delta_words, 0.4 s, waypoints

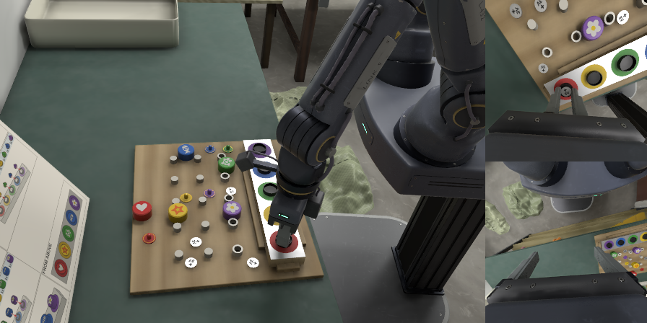R 194 373 972, 0 100 0, -2 0 -100, 110. L 121 625 506, 0 100 0, 39 0 92, 20. Base. Camera 679, 5 67 74, 100 -7 0

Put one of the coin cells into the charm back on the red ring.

R right 0 L up 5 tipaway 0 open 15 B500500500
